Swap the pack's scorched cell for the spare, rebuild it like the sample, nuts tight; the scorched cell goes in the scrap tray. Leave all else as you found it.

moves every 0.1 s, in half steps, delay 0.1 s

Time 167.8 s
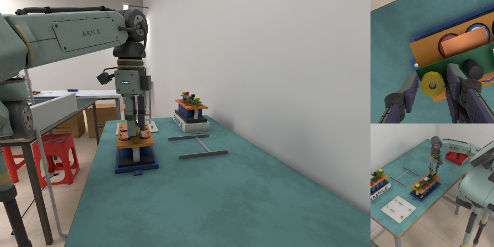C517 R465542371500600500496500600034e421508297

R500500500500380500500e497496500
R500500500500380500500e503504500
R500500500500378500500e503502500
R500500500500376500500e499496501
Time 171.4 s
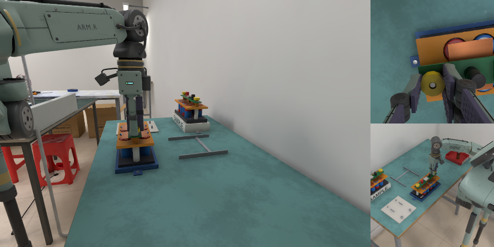C517 R465542371500600500497500600025e416502297

R500500500500622500500e499496501
R500500500500622500500e501500501
R500500500500620500500e499498501
R500500500500620500500e501500501
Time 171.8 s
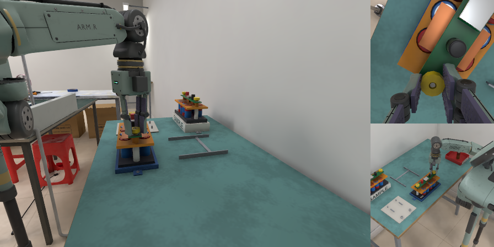C517 R465542371500600500575500566025e416502297

R500500500500622500500e499496501
R500500500500612500500e496492502
R500500500500572500500
hold
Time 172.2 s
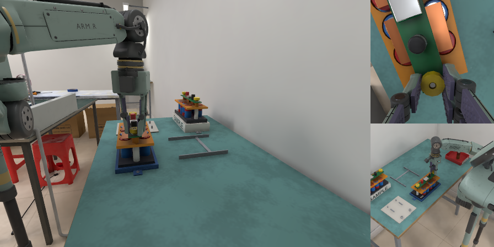C517 R465542371500600500599500490025e416501297

hold
hold
R500500500500454500510
R500500500500410500509
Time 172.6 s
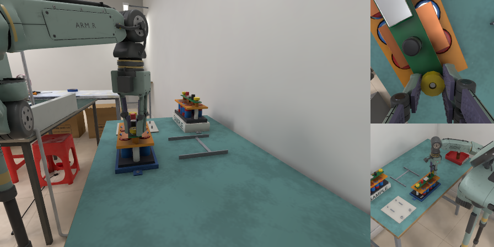C517 R465542371500600500599500488025e415500297

R500500500500392500500e528542497
R500500500500390500500e517524500
R500500500500388500500e507508501
R501500501500386500500e499496501
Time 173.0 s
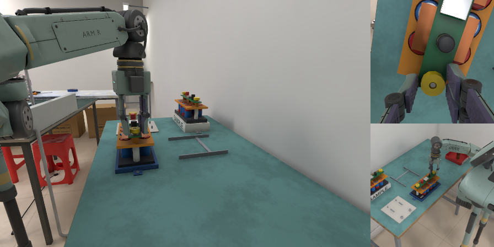C517 R465542371500600500578500562034e420508296

R500500500500390500500e499496501
R500500500500388500500e499496501
R500500500500388500500e496492502
R500500500500390500500e501500501
